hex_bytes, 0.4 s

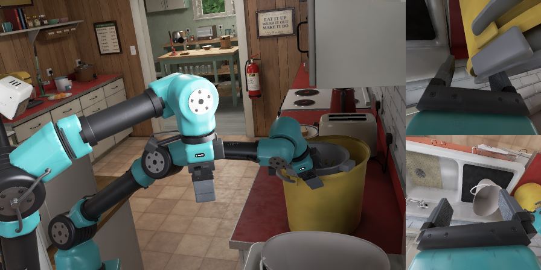R -42 369 705, 0 100 0, -3 0 100, 94. L 281 557 1038, 50 85 19, 21 -33 92, 70. Camera 824, -4 35 94, 99 12 0

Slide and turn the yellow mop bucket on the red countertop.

8008008008008008000007F9801821800800800416
